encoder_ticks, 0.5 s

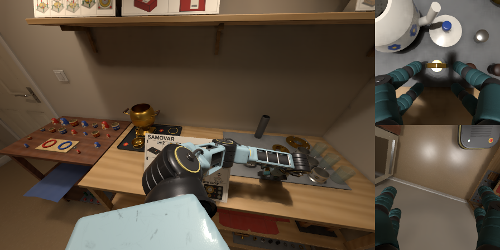R joints 25 128 -16 103 -54 94 90, 331 -478 1205, 0 0 -100, 0 100 0, 112, tips 19 -66 131, 19 66 131, -19 66 131, -19 -66 131. L joints 51 35 -56 63 -147 84 3, 591 387 847, 15 41 -90, 94 -34 0, 42, tips 18 29 131, 19 -29 131, -19 -29 131, -19 29 131. Torso joints 741. Base. Head 78 36. Camera 71 85 1457, 17 79 -59, 98 -21 0
2334,3502,1860,3219,1435,3121,3078,112,19,-66,131,19,66,131,-19,66,131,-19,-66,131,2633,2452,1413,2762,375,3005,2079,42,18,29,131,19,-29,131,-19,-29,131,-19,29,131,741,0,0,2048,2936,2456

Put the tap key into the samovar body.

2334,3502,1860,3219,1435,3121,3078,112,19,-66,131,19,66,131,-19,66,131,-19,-66,131,2628,2446,1409,2749,371,2989,2081,33,18,24,131,19,-25,131,-19,-24,131,-19,24,131,741,0,0,2048,2935,2456
